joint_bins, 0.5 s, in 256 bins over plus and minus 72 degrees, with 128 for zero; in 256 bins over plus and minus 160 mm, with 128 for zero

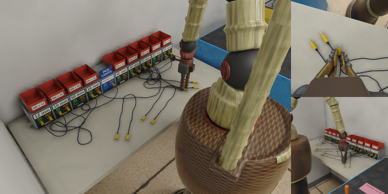R joints 47 30 48 87 -1 14 131, 366 -356 23, 0 -1 -100, -6 100 -1, 12. Torso joints 422. Base. Camera -44 602 883, 43 -60 -68, -82 -57 -2

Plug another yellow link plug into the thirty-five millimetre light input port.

128 121 126 133 127 133 109 1 128 128 128 128
